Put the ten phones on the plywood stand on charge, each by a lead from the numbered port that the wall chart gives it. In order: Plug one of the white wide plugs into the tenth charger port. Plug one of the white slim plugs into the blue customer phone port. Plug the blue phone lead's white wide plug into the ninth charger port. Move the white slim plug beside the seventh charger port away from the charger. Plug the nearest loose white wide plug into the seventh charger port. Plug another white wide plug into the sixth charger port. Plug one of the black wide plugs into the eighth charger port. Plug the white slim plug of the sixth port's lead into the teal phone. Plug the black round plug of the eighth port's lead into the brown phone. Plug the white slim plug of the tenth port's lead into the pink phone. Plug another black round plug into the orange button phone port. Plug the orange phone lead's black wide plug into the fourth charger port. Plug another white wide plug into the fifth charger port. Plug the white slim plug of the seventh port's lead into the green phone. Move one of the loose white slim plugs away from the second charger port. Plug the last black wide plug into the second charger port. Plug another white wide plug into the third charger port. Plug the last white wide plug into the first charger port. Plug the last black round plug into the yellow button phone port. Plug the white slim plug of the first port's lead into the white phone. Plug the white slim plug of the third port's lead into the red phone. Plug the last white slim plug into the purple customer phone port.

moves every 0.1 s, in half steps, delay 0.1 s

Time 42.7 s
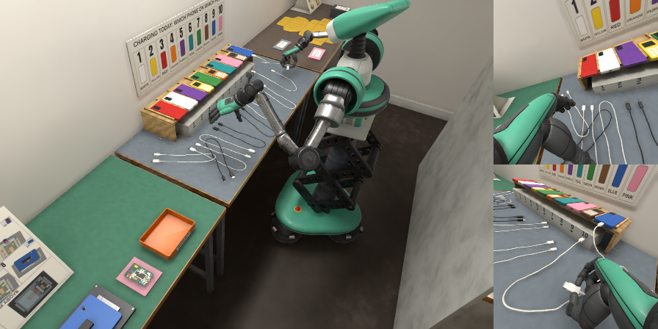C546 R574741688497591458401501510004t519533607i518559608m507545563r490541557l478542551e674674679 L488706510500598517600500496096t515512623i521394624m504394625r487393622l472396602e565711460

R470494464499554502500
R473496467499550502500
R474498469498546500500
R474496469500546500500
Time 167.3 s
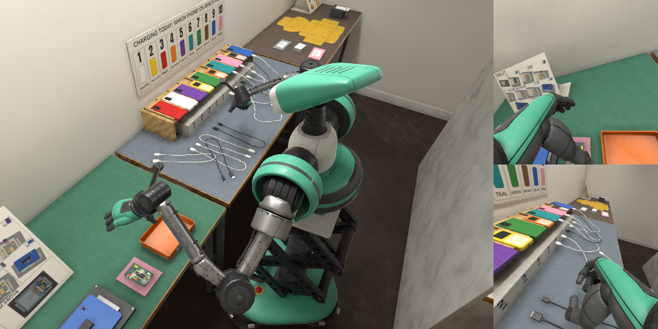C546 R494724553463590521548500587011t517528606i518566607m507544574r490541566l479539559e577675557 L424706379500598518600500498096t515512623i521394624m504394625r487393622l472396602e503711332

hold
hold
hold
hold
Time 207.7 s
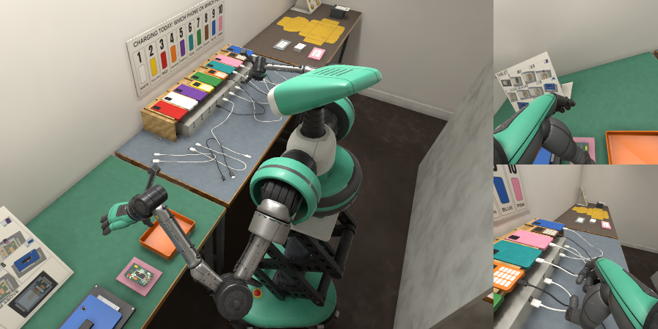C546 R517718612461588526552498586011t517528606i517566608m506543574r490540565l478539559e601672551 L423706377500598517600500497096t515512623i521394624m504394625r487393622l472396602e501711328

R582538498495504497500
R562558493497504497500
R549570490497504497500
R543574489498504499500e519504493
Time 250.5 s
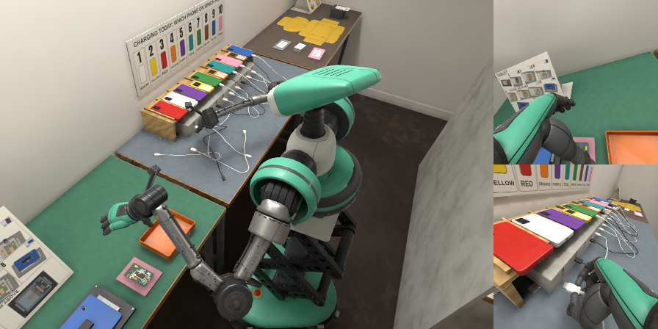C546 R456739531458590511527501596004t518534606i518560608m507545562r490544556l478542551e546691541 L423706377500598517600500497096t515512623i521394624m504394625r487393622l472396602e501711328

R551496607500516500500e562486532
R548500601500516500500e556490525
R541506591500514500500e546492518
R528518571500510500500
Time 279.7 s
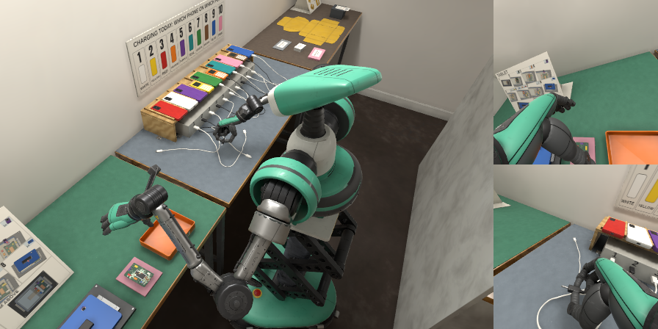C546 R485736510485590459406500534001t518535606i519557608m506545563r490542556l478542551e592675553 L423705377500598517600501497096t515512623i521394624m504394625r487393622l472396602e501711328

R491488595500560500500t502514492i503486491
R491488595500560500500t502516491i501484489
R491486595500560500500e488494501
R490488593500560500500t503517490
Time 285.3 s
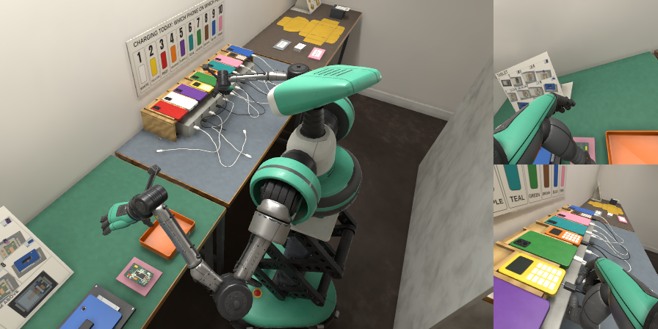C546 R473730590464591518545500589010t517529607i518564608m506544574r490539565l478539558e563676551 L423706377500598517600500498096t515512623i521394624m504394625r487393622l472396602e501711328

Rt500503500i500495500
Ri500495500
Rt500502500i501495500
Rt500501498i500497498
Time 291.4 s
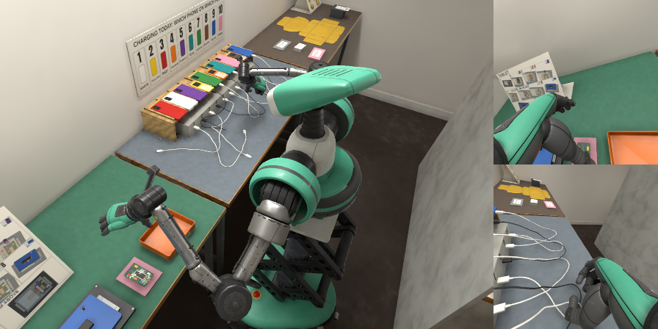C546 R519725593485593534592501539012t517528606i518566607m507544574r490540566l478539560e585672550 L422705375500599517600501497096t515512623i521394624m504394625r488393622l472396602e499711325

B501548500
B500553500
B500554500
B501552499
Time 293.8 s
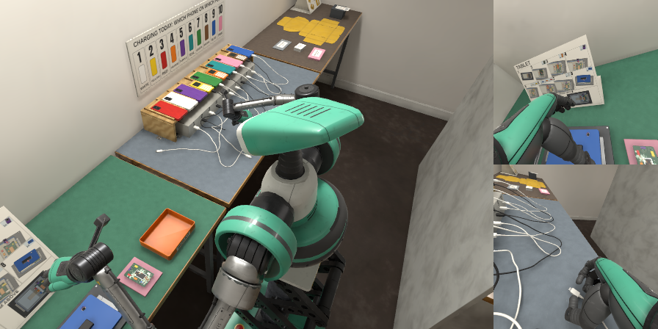C546 R506745550485593535592500539012t517528606i518566607m507544574r490540566l478539560e568677511 L401705336500598517600501497096t515512623i521394624m504394625r487393622l472396602e480711287

R503516497
hold
hold
hold
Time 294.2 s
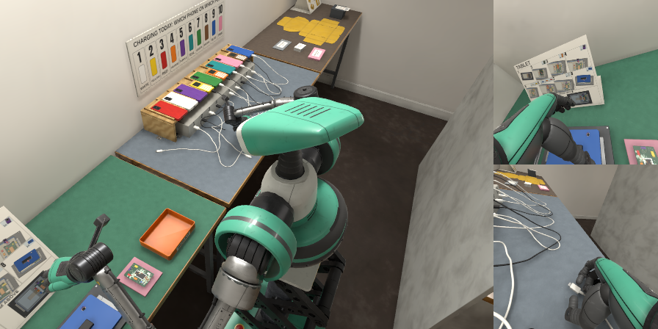C546 R507751549485593535592500539012t517528606i518566607m507544574r490540566l478539560e568678511 L401705336500598517600501497096t515512623i521394624m504394625r487393622l472396602e480711287

R504502501t500502500i500499500
R509506502t500504499i500497499m500500499r500500499l501500498
R515512502500498500500t500501500i500499500m500500501r500501500l501500500
R519518501t500503499i500497499m500500499r500500499l500500499
R517522502t500499501i500501501m500500501r500500501l500500501
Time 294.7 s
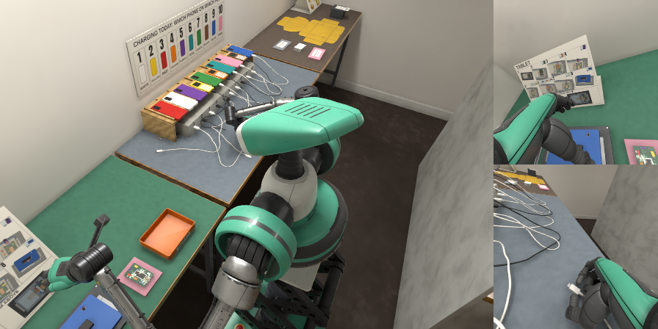C546 R508752549485593534592500540008t518530606i518564607m507544573r490540565l479539559e569678511 L401706336500598517600500497096t515512623i521394624m504394625r487393622l472396602e480711287

R513522503500498500500
R507520502
R502518500t500499500
R500514500
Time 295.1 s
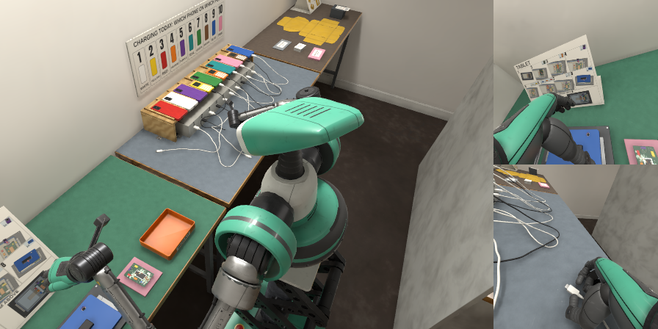C546 R511757550485593534591500541009t517530607i518565608m507544574r490540566l479539560e571679511 L401706336500598517600501497096t515512623i521394624m504394625r487393622l472396602e480711287

R500508500
hold
hold
R500502500498502500500t500503500i500497500
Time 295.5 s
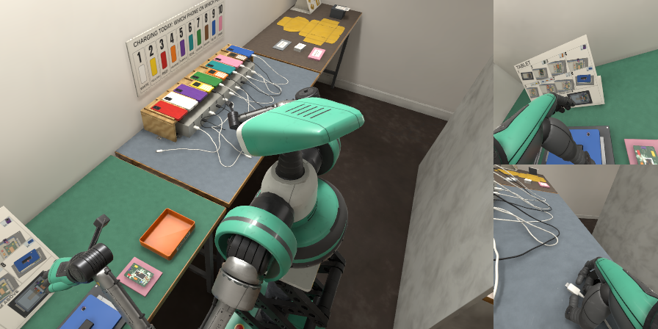C546 R511758550485593535591500541010t518529606i518565607m507544574r490540566l479539560e570680511 L401706335500598517600501497096t515512623i521394624m504394625r487393622l472396602e480711287

R500498500498504500500t500505500i500495500
hold
Ri501495500
R500500498i501495500
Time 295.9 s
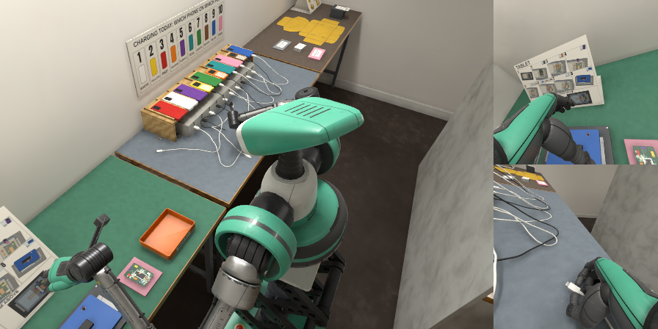C546 R511758550485593534592500539003t518534606i518561608m507544574r490540566l479539560e570680511 L401706336500598517600500497096t515512623i521394624m504394625r487393622l472396602e480711287

R500504500t500500499i500497499
R500508500t501507495i501492495m500500497r500500498l500500498
R500510500t502514492i503488492r500500497l501500497
R500502498t502515492i503487492m500500497r500500497
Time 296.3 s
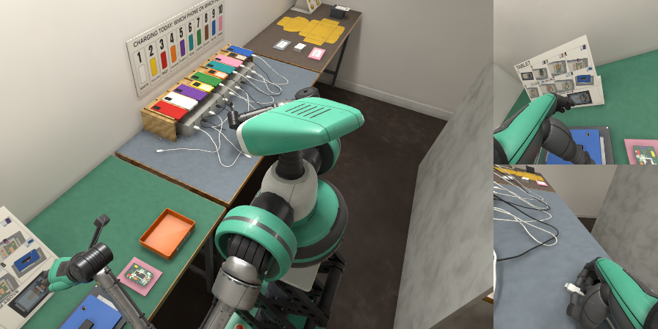C546 R511758550485593534592500539002t518534605i519558607m507544573r490540565l479539559e570680511 L401705336500598517600501497096t515512623i521394624m504394625r487393622l472396602e480711287

R500494500t501516492i500485491m500500497r500500497l501501497
R500492500t502516492i498484491m500500497r500500497
Rm500500497r500500497l500500498
R500498500i502483489m500500497r500500497l500500498
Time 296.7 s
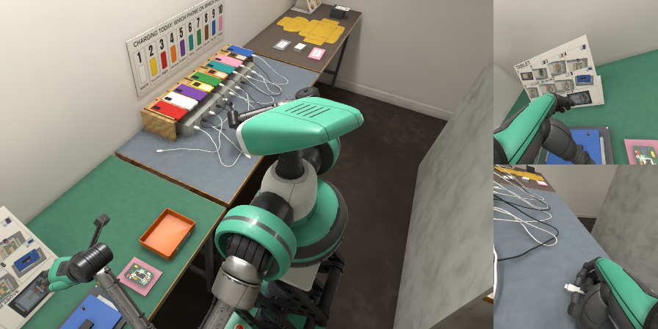C546 R511757550485593534592501539001t517535606i519558608m507544569r490540561l479540555e570680511 L401706336500598517600500497096t515512623i521394624m504394625r487393622l472396602e480711287

hold
Rm500500497r500501497l500501498
R500496500
R500490500m500500497l500501498
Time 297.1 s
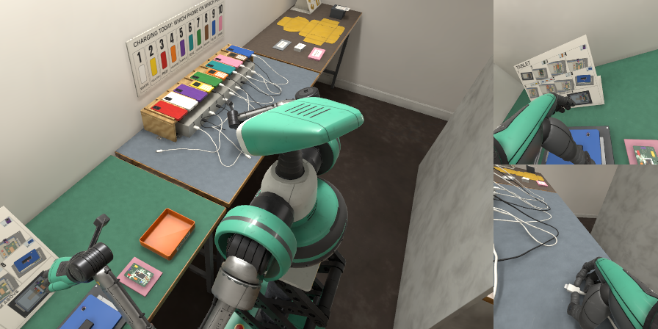C546 R511757550485593534592500539001t517535606i520558608m507544565r490540558l479540553e570680511 L401706336500598517600501497096t515512623i521394624m504394625r487393622l472396602e479711287

R498476500e502486501
R492464500500498500500m500501498r499501499l500501499
R484448502500496500500
R474436502501492498500
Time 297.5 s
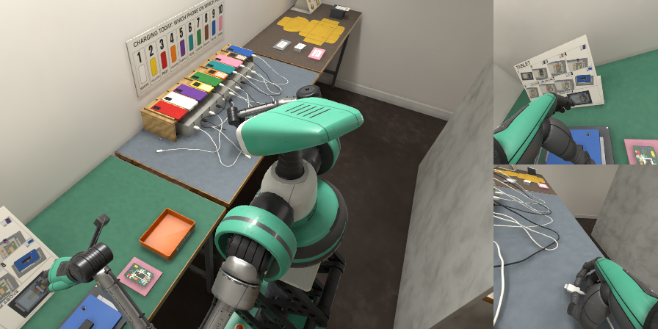C546 R510751550484593534591501540002t517535606i520558608m507545563r490541557l478541551e571677511 L401706336500598517600500497096t515512623i521394624m504394625r487393622l472396602e479711287

R455432503502484500500r500502499
R435438504502478500500
R415448507501470498500
R399458507502462500500
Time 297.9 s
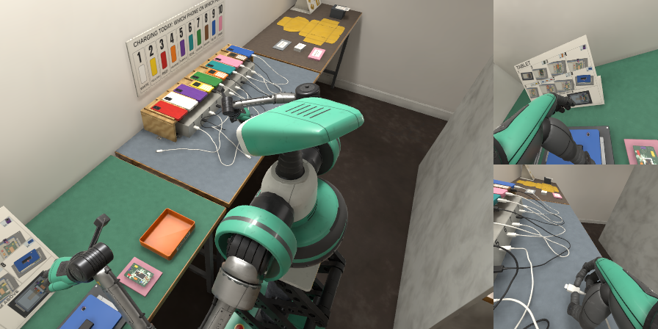C546 R501739550481593533587500550002t517535606i520558608m507545562r490543556l478542551e568675511 L401705336500598517600501497096t515512623i521394624m504394625r487393622l472396602e479711287

R390464507504456499500
R388466507504454499500e446490499
R391470509502454501500e446488497
R397474509502458501500
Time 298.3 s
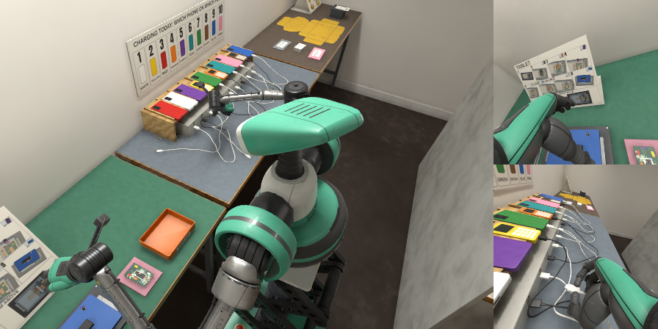C546 R475730552472593526564498577002t517535606i520558608m507545562r490543556l478542551e556675512 L401705336500599517600501497096t515512623i521394624m504394625r487393622l472396602e479711287

R413486507504466501500t504517491
R432496507502476501500
R458502506500486502500
R479506505500492502500
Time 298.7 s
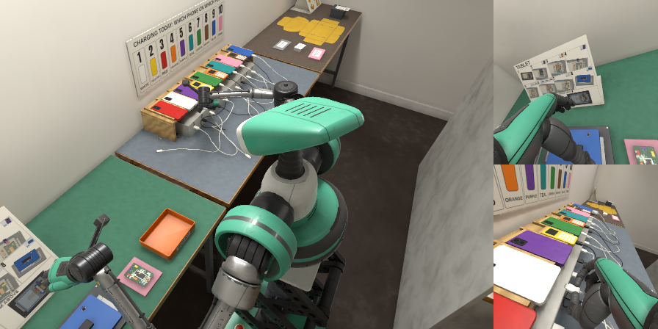C546 R458728554468592521547497588002t518535606i520558608m507545562r490543556l478542551e546674510 L401706336500599517600500497096t515512623i521394624m504394625r487393622l472396602e480711287

R492504502
hold
hold
R494500501
R489500505500502500500
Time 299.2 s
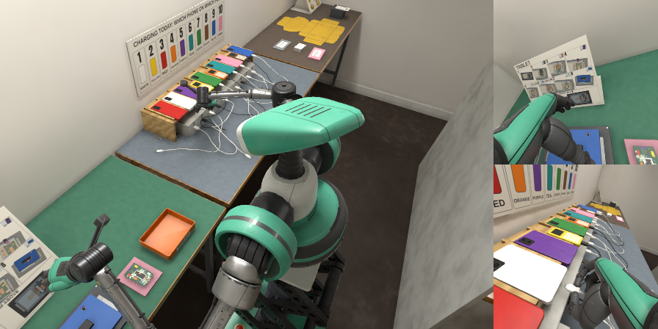C546 R455728554466592520544497590002t518535606i520558608m507545562r490543556l478542551e544674510 L401706336500598517600501497096t515512623i521394624m504394625r487393622l472396602e480711287

R489500505
R493500504
R497500503
R497500503
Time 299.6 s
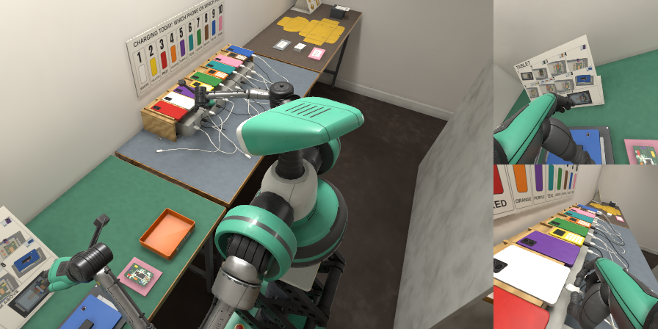C546 R453728555467592520545497589002t518535606i520558608m507545562r490543556l478542551e542675509 L401706336500598517600500497096t515512623i521394624m504394625r487393622l472396602e480711287

R494500501
R492500502500502500500
R490500502500504500500
R488498503
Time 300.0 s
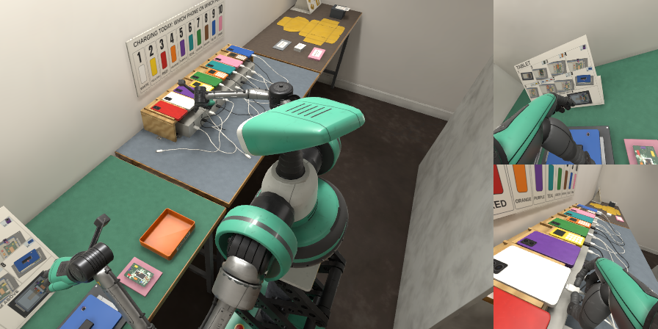C546 R453729555467592520545497589002t517535606i519558608m507545562r490543556l478542551e541675509 L402705336500598517600501497096t515512623i521394624m504394625r487393622l472396602e480711287

R488498501500502502500
Rt505516491
R492500500
hold
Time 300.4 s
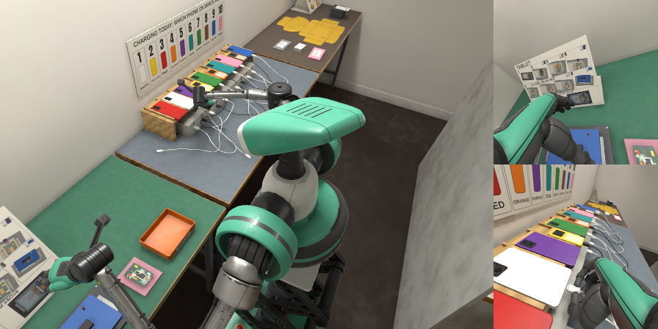C546 R453728556467592521547497588002t517535606i519558608m507545562r490543556l478542551e540675509 L402705336500598517600501497096t515512623i521394624m504394625r487393622l472396602e480711287

R492500502
hold
R490498502496500493500
R488498503493500487500
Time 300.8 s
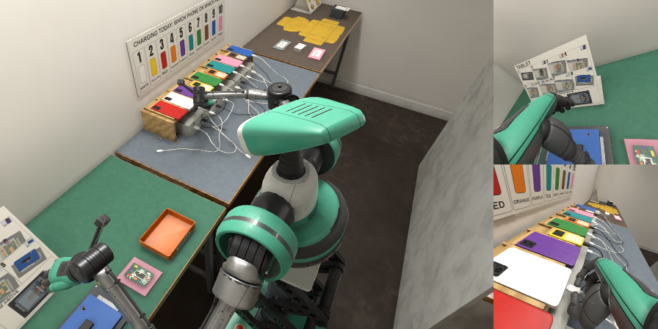C546 R453728555467592521547497588002t517535606i519558608m507545562r490543556l478542551e540675509 L402705336500598517600501497096t515512623i521394624m504394625r487393622l472396602e480711287

R488500503500500500500
R488502503509500518500e516498506
R488502503502500508500
R487498505491500482500
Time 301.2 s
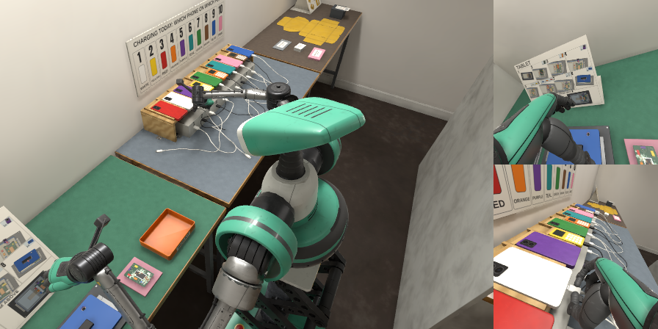C546 R452728556466591522548497588002t518535606i519558608m507545562r490543556l478542551e539675509 L402705336500598517600501497096t515512623i521394624m504394625r487393622l472396602e480711287

R484496504495500487500
R486500501504500509500
R488502503502500508500t506516492i503483488
R488500503494498491500
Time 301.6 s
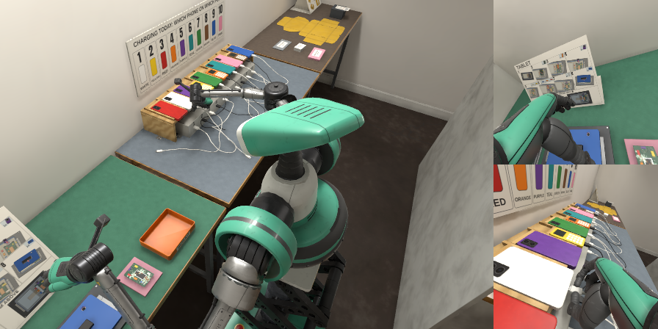C546 R451728556469593521548497588002t517535606i519558608m507545562r490543556l478542551e537674508 L401705336500598517600501497096t515512623i521394624m504394625r487393622l472396602e479711287

R488498503493498487500
hold
Ri504485489
hold
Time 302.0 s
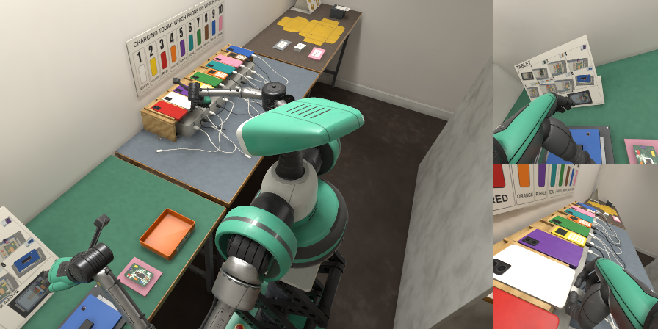C546 R451728556474595517547497588002t520534606i518557608m507545562r490543556l478542551e534674507 L401705335500598517600501497096t515512623i521394624m504394625r487393622l472396602e479711287

hold
R495500503502494501500
R495500503503490503500
R495500503501488504500
